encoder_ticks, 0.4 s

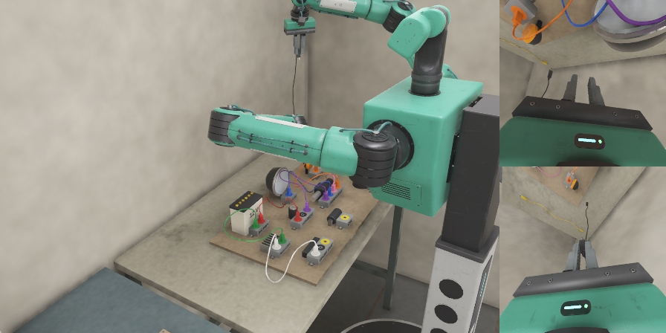R joints 130 35 -106 79 -70 102 -99, 641 -261 1366, 11 -11 -99, 66 75 -1, 11. L joints 95 16 -111 109 39 -57 86, 600 -84 1025, 62 -36 -69, 50 86 0, 22. Torso joints 709. Base. Camera -325 1123 1740, 60 -66 -46, -76 -65 -6
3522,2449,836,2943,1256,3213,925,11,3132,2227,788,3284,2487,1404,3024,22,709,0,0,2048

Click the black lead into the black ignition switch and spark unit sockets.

3564,2397,866,2997,1257,3210,936,0,3117,2258,781,3231,2449,1493,2980,22,708,0,0,2048
